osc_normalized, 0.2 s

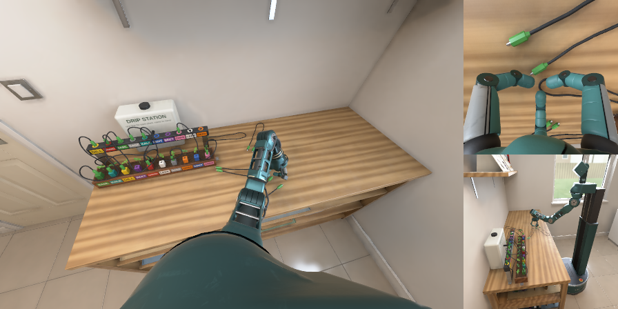R 473 -314 34, 3 4 -100, 54 84 5, 21, tips 0 -20 135, 16 9 134, -16 9 134. Base. Camera 104 -19 709, 62 -15 -77, -24 -97 0

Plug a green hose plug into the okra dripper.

[-0.032, -0.017, 0.006, -0.050, 0.036, 0.048, 0.77, 0.000, -0.016, 0.017, 0.012, 0.007, 0.018, -0.013, 0.002, 0.023, 0.000, 0.000, 0.000]
